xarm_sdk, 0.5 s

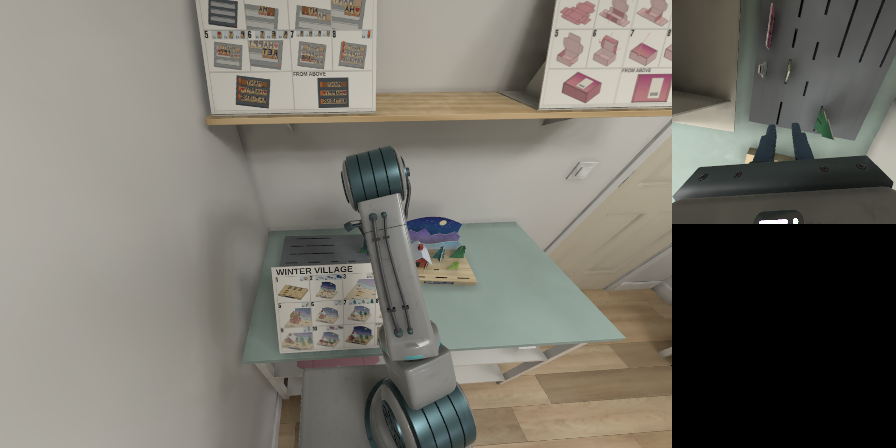R 572 -7 138, 0 0 -100, 96 28 1, 22. Base. Head -3 43. Camera 6 146 810, 73 -4 -68, -5 -100 0
arm.set_servo_cartesian([572.3, -6.9, 137.8, 179.7, -0.2, 106.1])
arm.set_gripper_position(167)
base.move(0.0, 0.0, 0.0)
head.move(-2.8, 43.0)

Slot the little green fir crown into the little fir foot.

arm.set_servo_cartesian([565.3, 71.7, 102.9, 180.1, 0.0, 89.4])
